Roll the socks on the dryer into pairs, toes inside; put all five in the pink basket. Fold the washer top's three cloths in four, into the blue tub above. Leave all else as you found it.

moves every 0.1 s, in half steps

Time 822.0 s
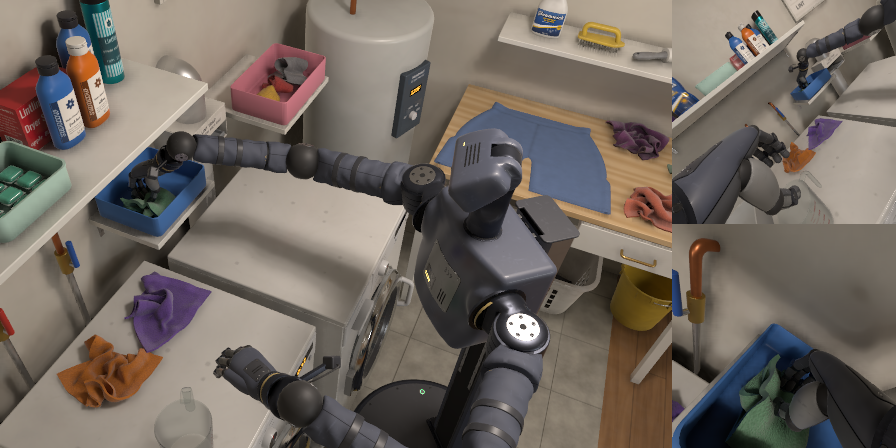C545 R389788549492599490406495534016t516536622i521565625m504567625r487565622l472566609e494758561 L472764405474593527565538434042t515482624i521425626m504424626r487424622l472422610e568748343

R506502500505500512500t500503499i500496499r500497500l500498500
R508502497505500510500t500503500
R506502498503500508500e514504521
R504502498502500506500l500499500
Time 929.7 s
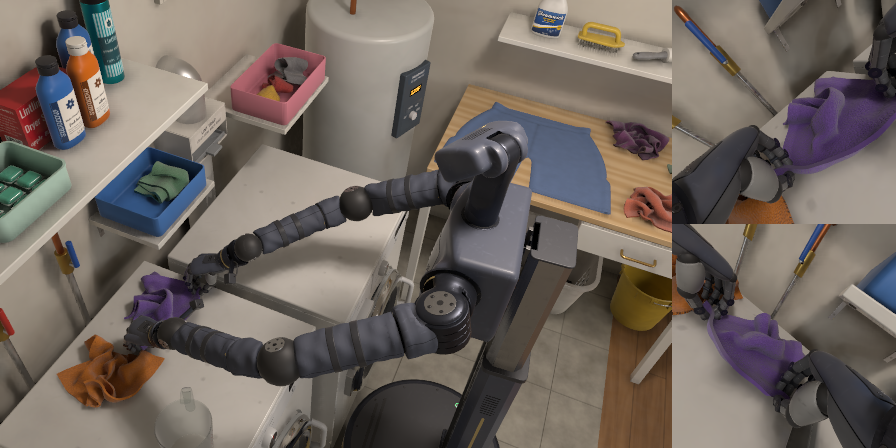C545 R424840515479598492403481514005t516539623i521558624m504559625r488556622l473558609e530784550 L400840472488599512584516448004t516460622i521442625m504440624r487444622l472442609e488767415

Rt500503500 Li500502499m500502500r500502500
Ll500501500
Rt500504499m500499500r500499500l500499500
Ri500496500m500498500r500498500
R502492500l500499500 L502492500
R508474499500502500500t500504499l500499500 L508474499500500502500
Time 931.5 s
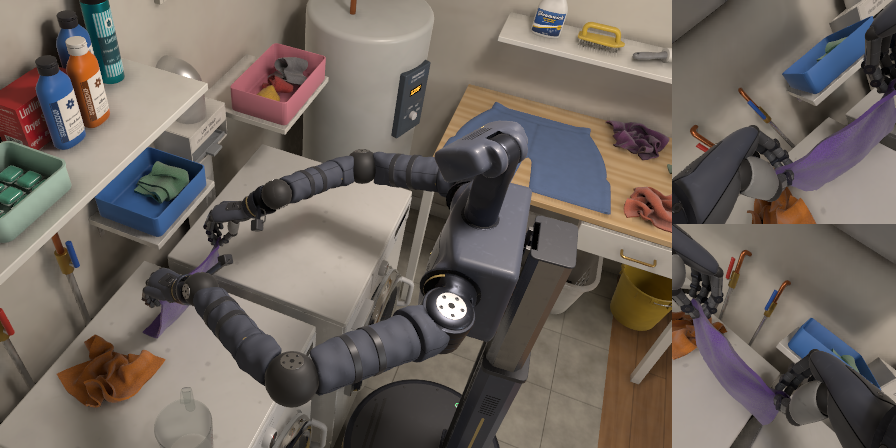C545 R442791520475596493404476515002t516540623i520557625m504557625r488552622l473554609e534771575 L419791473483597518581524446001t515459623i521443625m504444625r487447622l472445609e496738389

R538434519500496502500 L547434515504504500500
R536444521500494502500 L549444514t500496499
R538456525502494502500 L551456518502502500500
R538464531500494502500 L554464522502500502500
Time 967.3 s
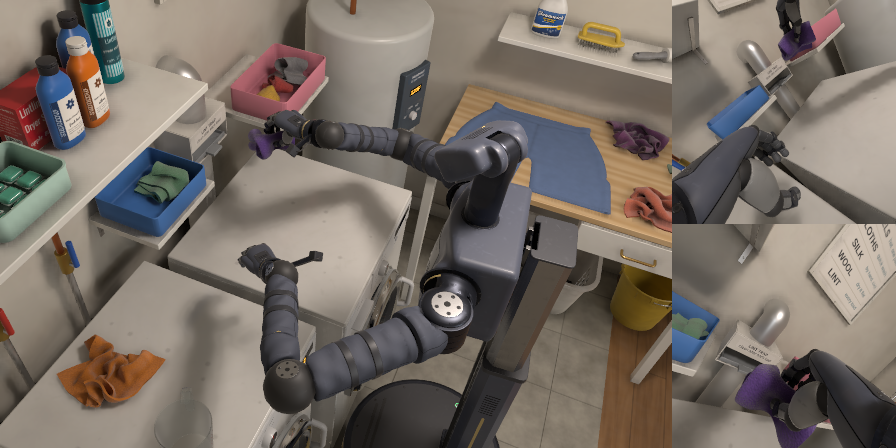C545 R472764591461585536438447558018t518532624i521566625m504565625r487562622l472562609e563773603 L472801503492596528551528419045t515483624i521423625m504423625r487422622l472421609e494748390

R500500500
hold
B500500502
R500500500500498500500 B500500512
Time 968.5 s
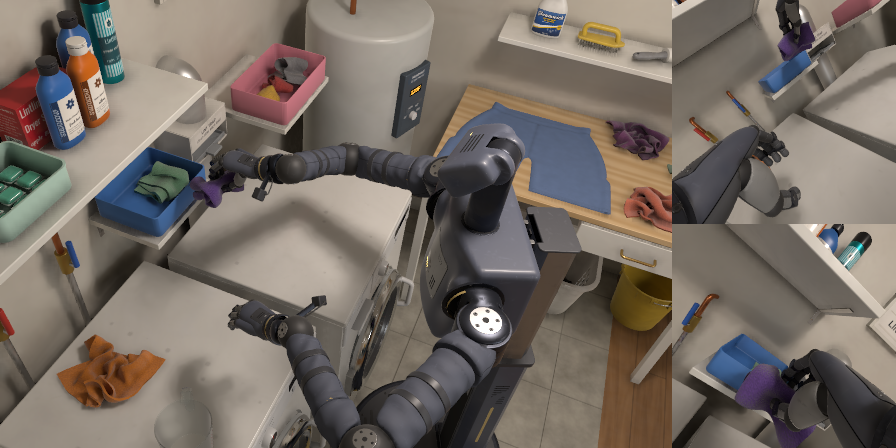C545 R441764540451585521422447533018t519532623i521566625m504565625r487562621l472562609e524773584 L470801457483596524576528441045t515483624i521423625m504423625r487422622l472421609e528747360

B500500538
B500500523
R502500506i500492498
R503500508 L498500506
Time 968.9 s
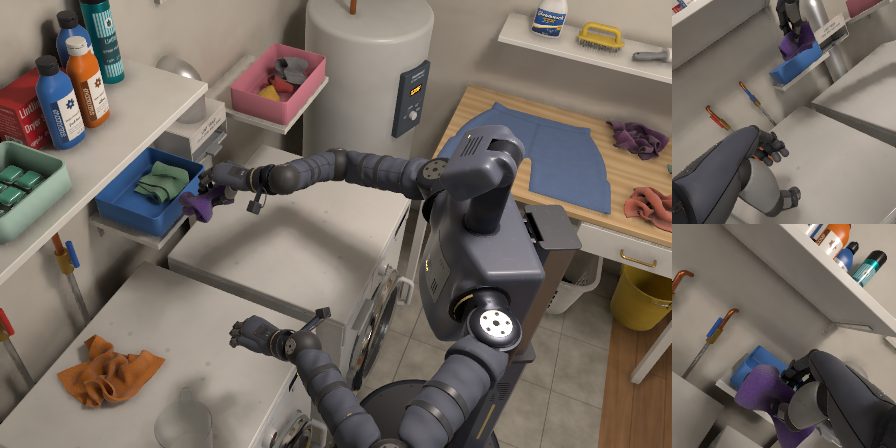C545 R437764530450585518420447528018t519532623i521566626m504565624r487562621l472562609e516773578 L472801449482596523579528446045t515483624i521423625m504423625r487422622l472421609e538748355

Rt497510497
hold
hold
hold
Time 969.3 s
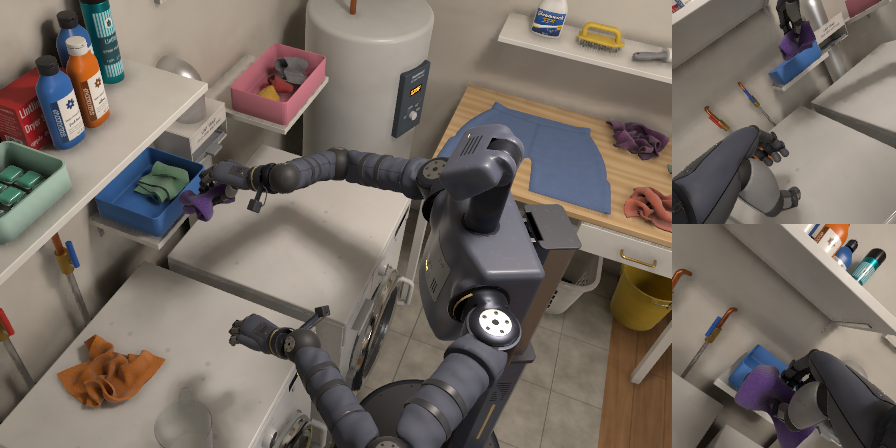C545 R437764531450585518420447528018t519532623i521565625m504565624r487562621l472562609e517773578 L472802450482596523579528446045t515483624i521423625m504423625r487422622l472421609e537748355

hold
Rr500498500
R498498502
R477488510500496502500
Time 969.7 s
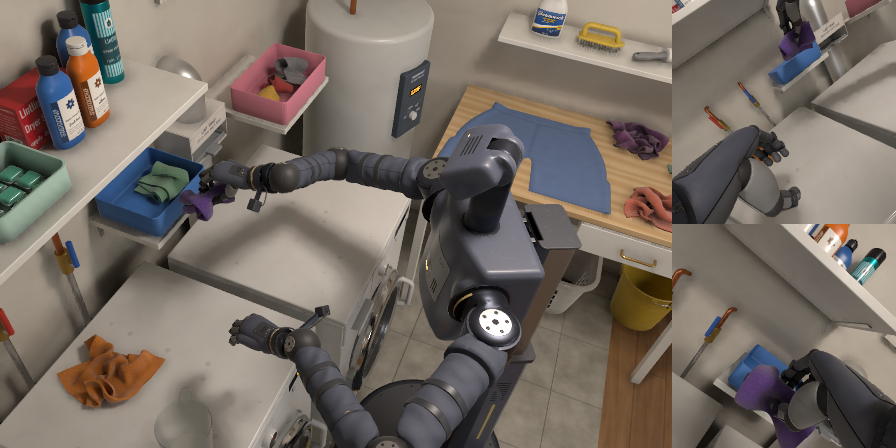C545 R437763531450585517420447528018t519532623i521565625m504565624r487561622l472562609e517773578 L472801450482596523579528446045t515483624i521423625m504423625r487422622l472421609e537748355

R451474520502494504500
R432470529502492504500
R420474534500488504500
R416484534500488504500
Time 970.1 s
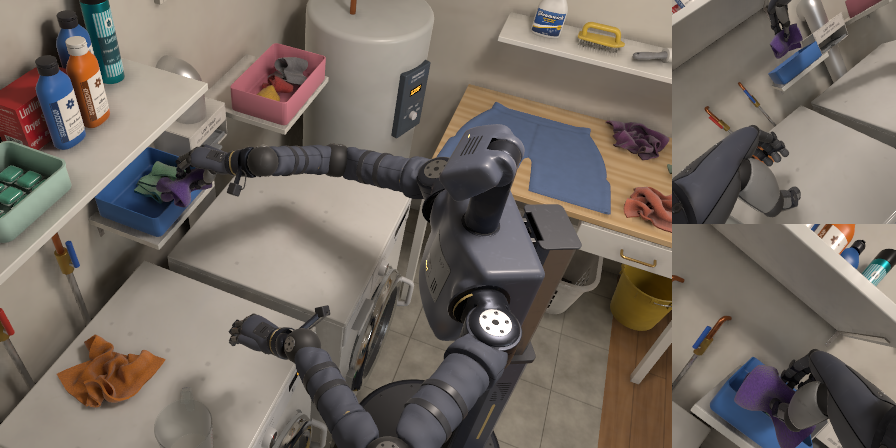C545 R421758538447583515420445522018t519532623i521565625m504565624r487561622l472562609e515770578 L472801450482596523579528446045t515483624i521423625m504423625r487422622l472421609e537748355

R416494534500490502500
R420498532500490500500e485482487
R426500528500490498500m500497500e483476485
R438510523497492490500
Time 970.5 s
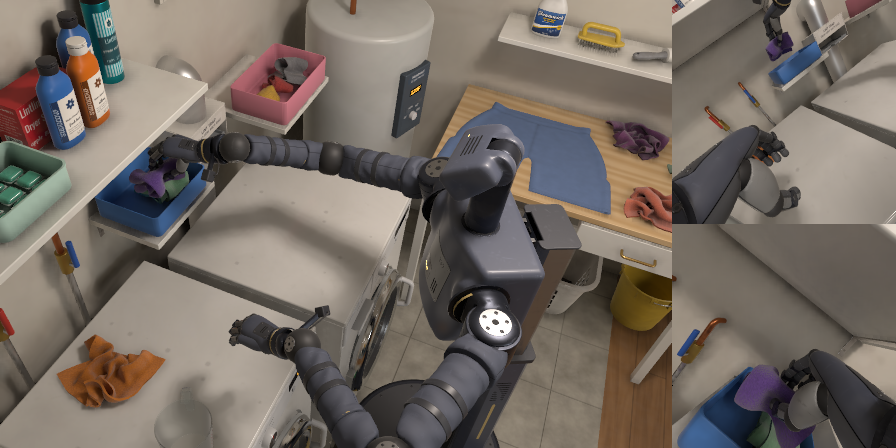C545 R403758544448585511417447516018t519532623i521565625m504564625r487561622l472562609e511766575 L472801450482596523579528446045t515483624i521423625m504423625r487422622l472421609e537748355

R449524520497494482500
R461536515496494476500l500499500
R469544510496496472500
R480548505496496470500
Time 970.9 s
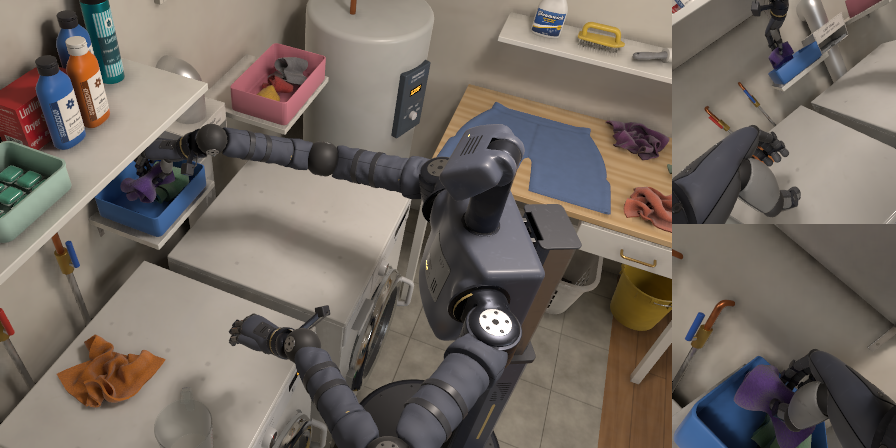C545 R396767547465594506408465515018t519532624i521565625m504564625r487561622l472562609e506761567 L472801450482596523579528446045t515483624i521423625m504423625r487422622l472421609e537748355

R490548503496496470500
R496542502496498474500t498511497
R498534500497498480500
R498520500497500488500
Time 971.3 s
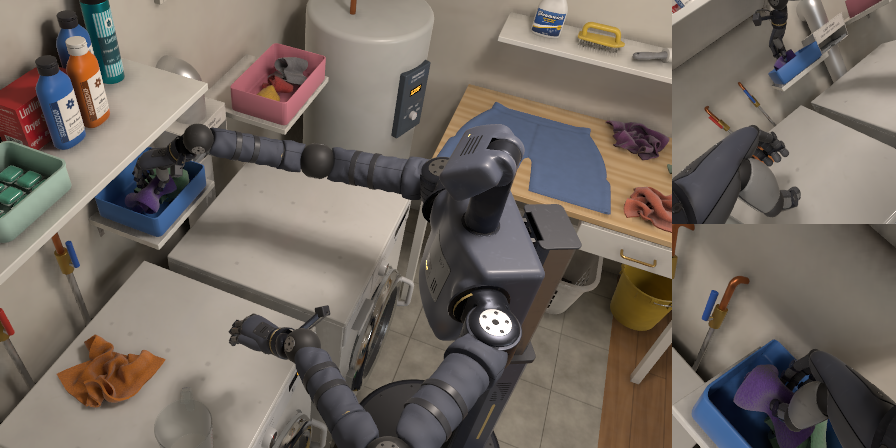C545 R395776547482598503403482514018t518532624i521565625m504564625r487561622l472561609e502757560 L472801450482596523579528446045t515483624i521423625m504423625r487422622l472421609e537748355

Rm500497499
Rt498512497
hold
Ri500492498r500498500l500499500
hold
Rt498512496
hold
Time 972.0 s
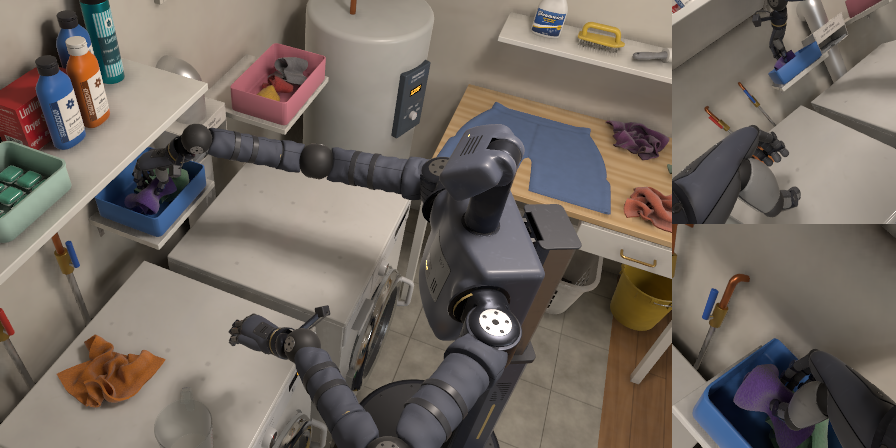C545 R395776547483598503403483514017t518532624i521564625m504564625r487560622l472561609e502756559 L472801450482596523579528446045t515483624i521423625m504423625r487422622l472421609e537748355

hold
R496502502502500502500
R488504503506500506500
R482506503508500505500
R478506504508502505500
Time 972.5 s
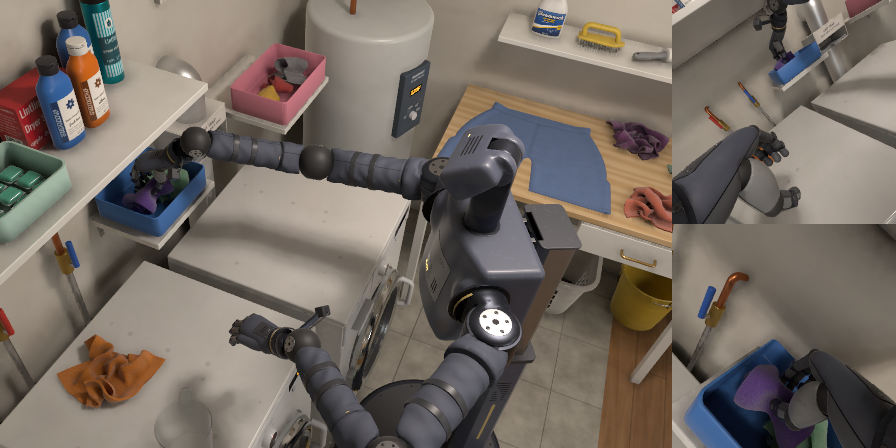C545 R392777548480598506403479514017t518532624i521564625m504564625r487560622l472561609e501756558 L472801450482596523579528446045t515483624i521423625m504423625r487422622l472421609e537748355

R478508506506502506500
R480512505506502504500
R484514505506502502500
R486516505504500502500
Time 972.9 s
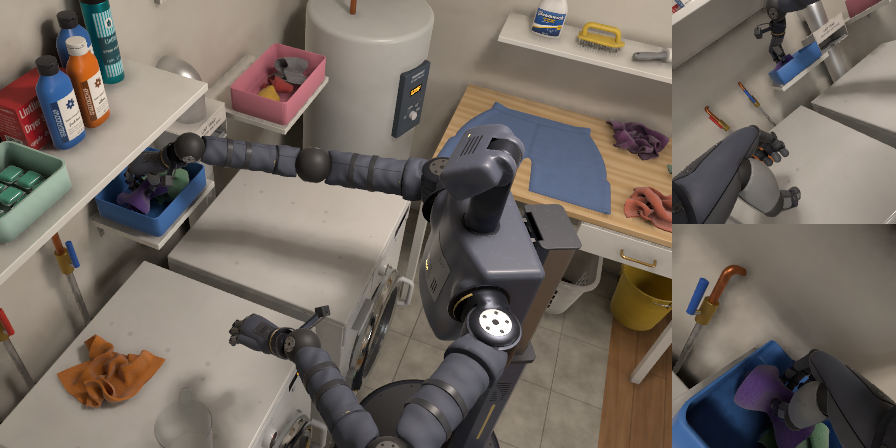C545 R388779549478597511404477514017t518532624i521565625m504564625r487560622l472561609e500755553 L472801450482596523579528446045t515483624i521423625m504423625r487422622l472421609e537748355

R492518503502500500500
R500520500500500496500
R502518498500500494500
R502516500500500494500
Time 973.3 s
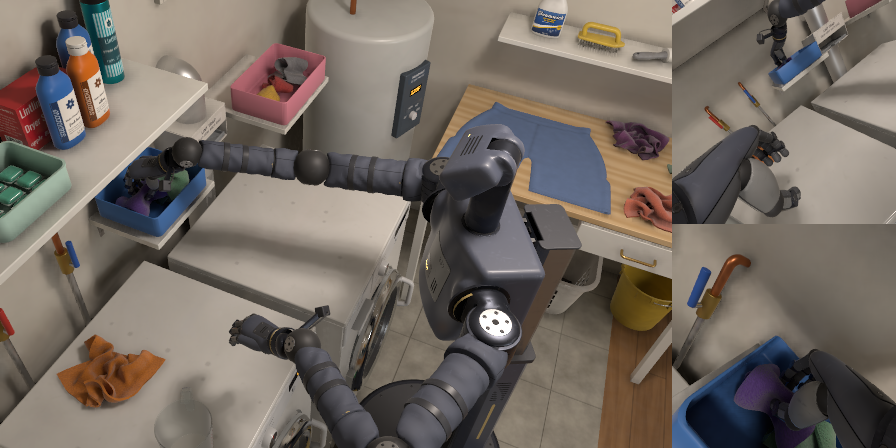C545 R387784550480597512403479514017t518532624i521565625m504564625r487560622l472561609e499754550 L472801450482596523579528446045t515483624i521423625m504423625r487422622l472421609e537748355

R500508500500500496500
hold
hold
hold
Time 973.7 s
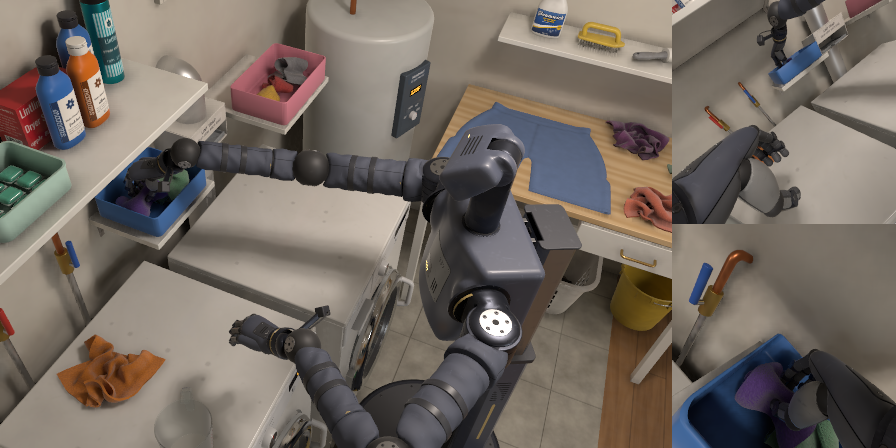C545 R387785550482598512403480514017t518532624i521564625m504564625r487560622l472561609e499753549 L472801450482596523579528446045t515483624i521423625m504423625r487422622l472421609e537748355

R504488500498500504500
R506474500499498508500
R506460500499498514500
R508452499497500516500
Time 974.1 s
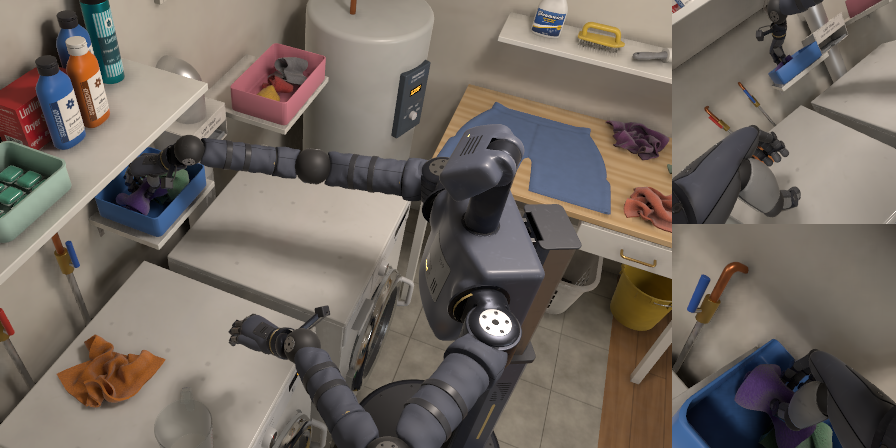C545 R388779549476596511404474513017t518532624i521565625m504564625r487560622l472561609e500756554 L472802450482596523579528446045t515483624i521423625m504423625r487422622l472421609e537748355

R512446497497498518500
R516446495497498520500e518510547
R524444494498498524500
R535442491500498526500
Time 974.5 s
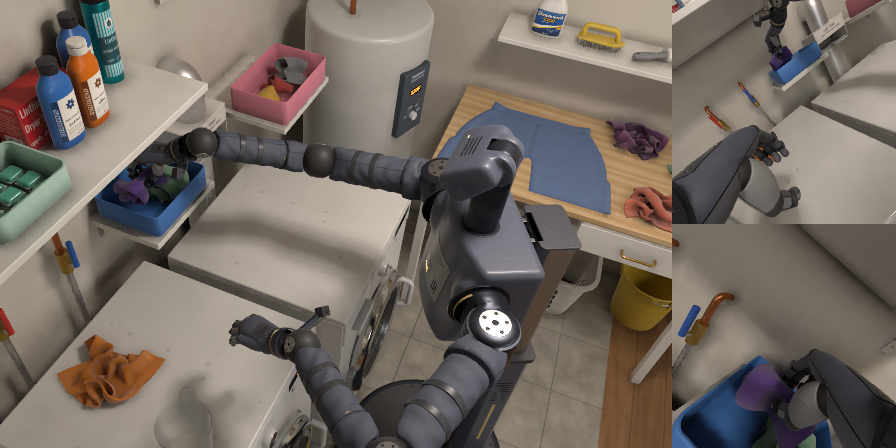C545 R391767548461591509409460513017t518533624i521565626m504564625r487560622l472561609e504759565 L472802450482596523579528446045t515483624i521423625m504423625r487422622l472421609e537748355

R549446488500498524500
R559456486499498520500
R567474485499498512500
R575490484498498506500
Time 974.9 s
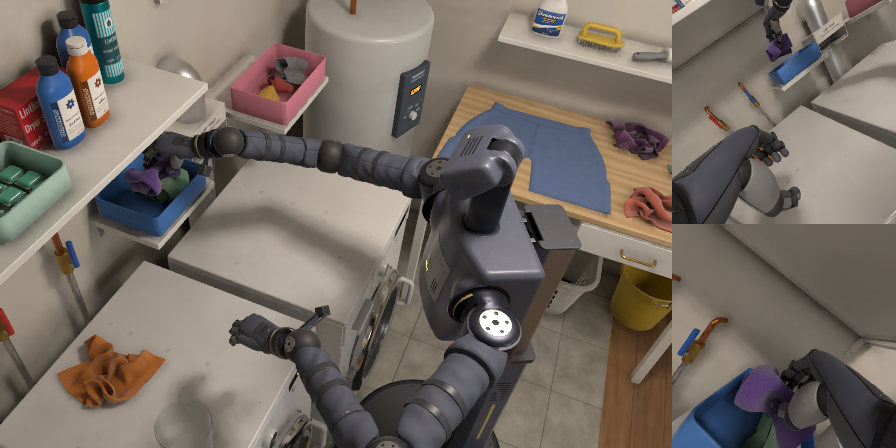C545 R403757545447585508416447512017t518533624i521565626m504564625r487560622l472561609e512765576 L472801450482596523579528446045t515483624i521423625m504423625r487422622l472421609e537748355

R581500486500498500500
R587506487500498496500
R589510489500498494500e539504543
R588514491499498492500e541500543
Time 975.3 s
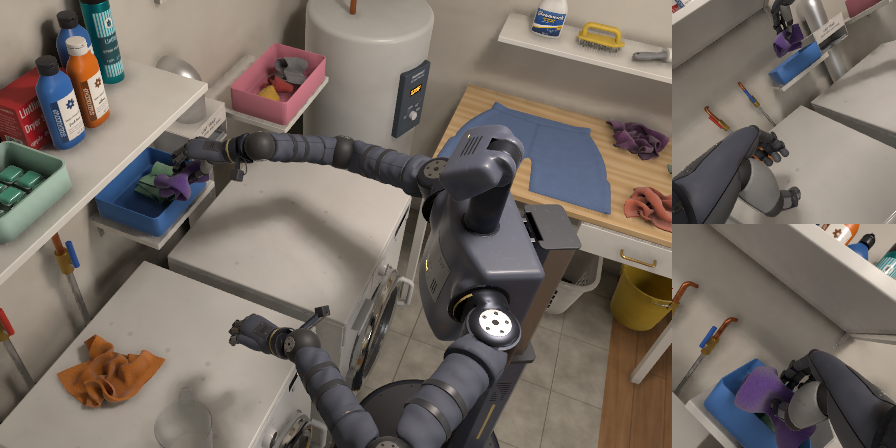C545 R422758543448585507416447512017t518533624i521565626m504564625r487560622l472561609e520768586 L472801450482596523579528446045t515483624i521423625m504423625r487422622l472421609e537748355

R582522496499498490500
R576530498499498488500
R568544503497498484500
R563558507497498482500
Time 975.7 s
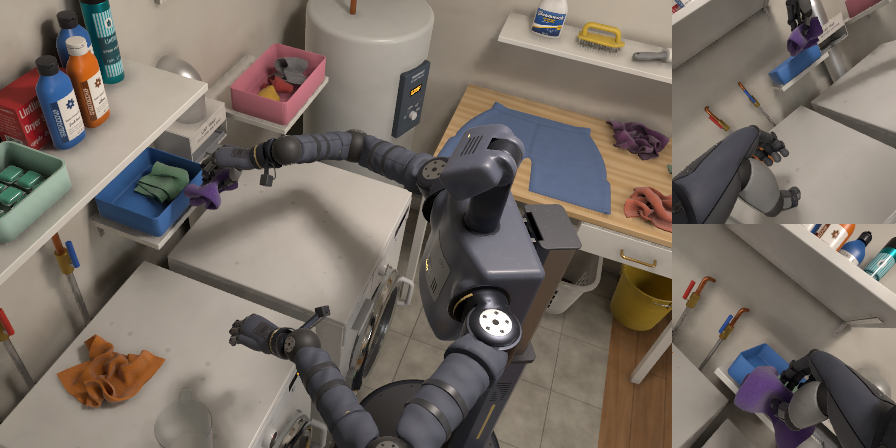C545 R440765542455589506412454511017t518533624i521565626m504564625r487560622l472561609e530769594 L472801450482596523579528446045t515483624i521423625m504423625r487422622l472421609e537748355

R557568510499498480500
R551574510498498478500
R545578511496500476500
R541580509496500476500e534496522
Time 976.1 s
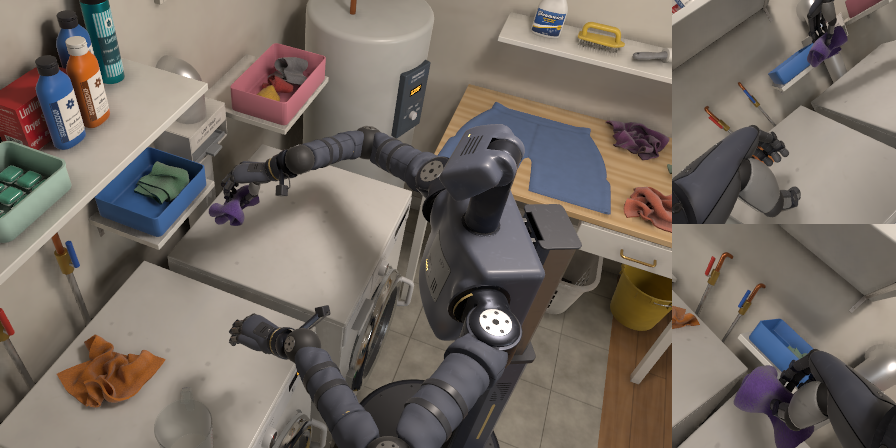C545 R452782545469595504406469511017t518532624i521564625m504564625r487559622l472561609e539770600 L472801450482596523579528446045t515483624i521423625m504423625r487422622l472421609e537748355

R535582509498498476500e527498516
R527584508498498476500
R519586507496498476500
R512584505496498476500
